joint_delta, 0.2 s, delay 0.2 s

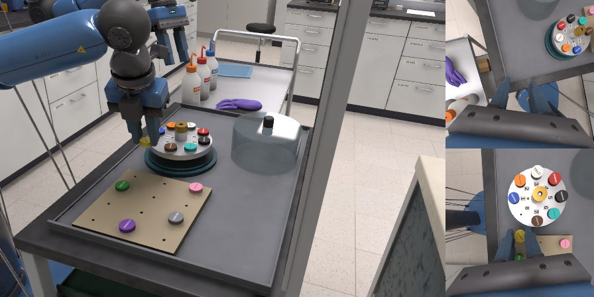R joints 2 1 109 18 -108 99, 438 -166 93, 3 29 -96, 99 -11 0, 23. L joints -6 -3 124 11 -104 152, 449 133 158, 27 -22 -94, -62 -78 0, 40. Torso joints 833. Base. Camera 591 -760 417, -1 87 -50, 100 5 6

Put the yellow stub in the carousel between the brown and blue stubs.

R442542445509493434494 B500500500
